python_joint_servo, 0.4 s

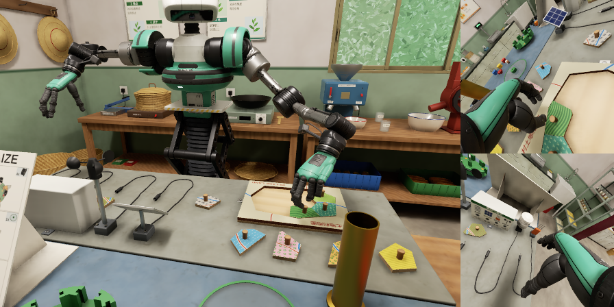R joints 75 88 -71 131 58 -70 60, 430 -317 265, 1 1 -100, 98 -21 0, 96, tips 15 -12 123, 21 106 124, 4 106 125, -13 107 122, -28 104 102. L joints 25 45 6 59 73 -73 -63, 499 512 73, 1 -4 -100, -84 54 -3, 31, tips 15 -24 124, 23 -70 125, 6 -70 125, -10 -40 66, -21 -40 59. Torso joints 316. Base. Camera 1165 492 445, -90 -26 -35, -27 96 -1
right.servo_j([1.300, 1.545, -1.238, 2.292, 1.018, -1.216, 1.053])
right.gripper.move(0.096)
right.move_thumb(0.015, -0.012, 0.123)
right.move_index(0.021, 0.106, 0.124)
right.move_middle(0.004, 0.106, 0.125)
right.move_ring(-0.013, 0.107, 0.122)
right.move_little(-0.028, 0.104, 0.102)
left.servo_j([0.429, 0.786, 0.107, 1.026, 1.268, -1.274, -1.093])
left.gripper.move(0.031)
left.move_thumb(0.015, -0.024, 0.124)
left.move_index(0.023, -0.070, 0.125)
left.move_middle(0.006, -0.070, 0.125)
left.move_ring(-0.010, -0.040, 0.066)
left.move_little(-0.021, -0.040, 0.059)
torso.move(0.316)
base.move(0.000, 0.000, 0.000)

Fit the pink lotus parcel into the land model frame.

right.servo_j([1.301, 1.546, -1.238, 2.293, 1.018, -1.216, 1.054])
left.servo_j([0.650, 0.658, -0.069, 0.949, 0.880, -1.033, -0.505])
left.gripper.move(0.030)
left.move_little(-0.021, -0.039, 0.060)
